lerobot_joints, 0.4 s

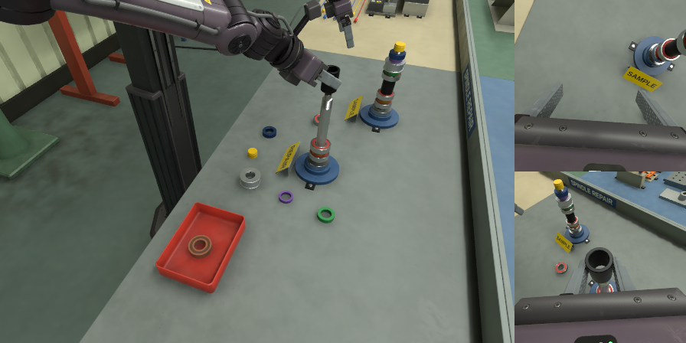R joints 72 58 -110 120 -6 -18 -109, 462 -42 1098, 48 64 -60, 80 -60 1, 35. L joints -17 -1 9 122 49 -83 -29, 380 364 1021, 30 17 -94, 50 -87 0, 110. Torso joints 946. Base. Camera 648 -691 1477, -35 61 -71, 88 48 -1
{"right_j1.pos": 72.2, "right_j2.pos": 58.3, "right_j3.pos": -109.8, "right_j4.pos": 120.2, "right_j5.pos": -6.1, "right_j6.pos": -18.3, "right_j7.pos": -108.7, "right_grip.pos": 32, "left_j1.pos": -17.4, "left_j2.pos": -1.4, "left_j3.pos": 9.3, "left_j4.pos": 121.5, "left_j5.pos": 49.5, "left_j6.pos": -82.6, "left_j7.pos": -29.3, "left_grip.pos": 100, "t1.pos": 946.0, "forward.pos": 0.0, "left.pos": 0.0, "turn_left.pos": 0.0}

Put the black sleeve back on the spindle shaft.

{"right_j1.pos": 70.6, "right_j2.pos": 56.2, "right_j3.pos": -112.8, "right_j4.pos": 116.6, "right_j5.pos": -1.4, "right_j6.pos": -16.7, "right_j7.pos": -110.7, "right_grip.pos": 0, "left_j1.pos": -17.4, "left_j2.pos": -1.4, "left_j3.pos": 9.2, "left_j4.pos": 121.6, "left_j5.pos": 49.5, "left_j6.pos": -82.6, "left_j7.pos": -29.2, "left_grip.pos": 100, "t1.pos": 945.7, "forward.pos": 0.0, "left.pos": 0.0, "turn_left.pos": 0.0}
